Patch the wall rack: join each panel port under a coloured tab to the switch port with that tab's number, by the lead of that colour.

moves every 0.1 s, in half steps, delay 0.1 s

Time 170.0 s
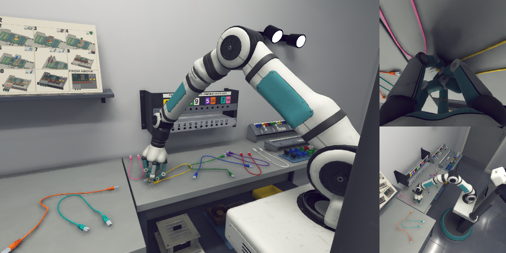C516 R462613436477597492570511430008t500493639i486504615m506510637r492515638l521508590e535489386

Rt500525480m495488494r503486494
hold
hold
R507516493499498496500t500520482
R507516493t500514489
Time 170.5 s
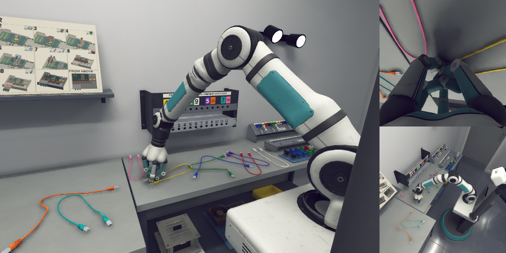C516 R462612436477597493570511430006t500496640i486504615m506510639r492515640l521508590e535489386

R509512492t500514488m496490494r503490496
R510504493
R511496495
R512488497
R510482500
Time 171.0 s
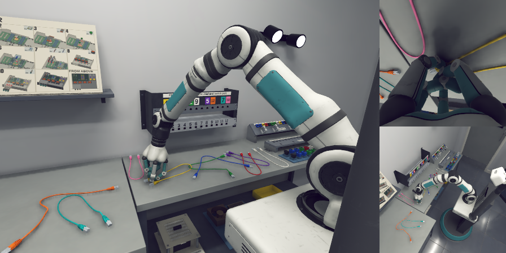C516 R463612435479597492571510430005t500495640i486504615m506510639r492514640l521508590e536488386

R508478502
hold
hold
hold
hold
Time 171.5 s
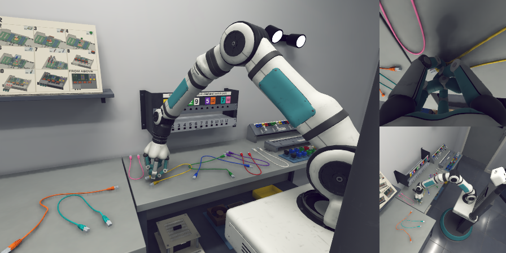C516 R464609436479597492571510430005t500496640i486504615m506510639r492515641l521508590e537487385

R508486502502498499500
R517474503505494497500
R524460508508492497500
R531448510511490498500
R539436515514486495500
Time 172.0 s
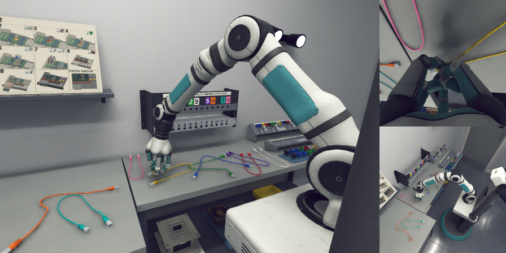C516 R467605437481598495574511433005t500496640i486504615m506510639r492515641l521508590e540484383

R546426517515484494500
R547422519515482494500
R547422519515482494500
R548424521517484496500
R550426520515484497500
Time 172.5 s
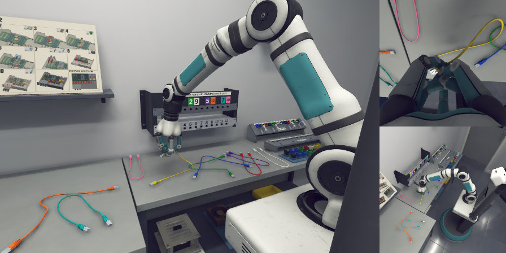C516 R478586442485599506583516446006t500495640i486504615m506510639r492515641l521508590e550474375

R548430521514484495500
R548434521512486497500
R546438522509486496500
R547440523509486496500
R547444523508488497500
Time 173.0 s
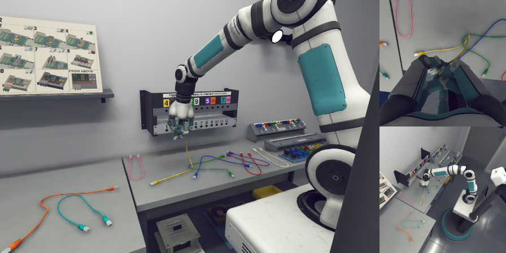C516 R491566449486598516591519462006t500496640i486504615m506510640r493515641l521508590e561467368

R549446522508488497500
R547446523508488497500
R547444523507488496500
R546444522505486497500
R545444523507484496500
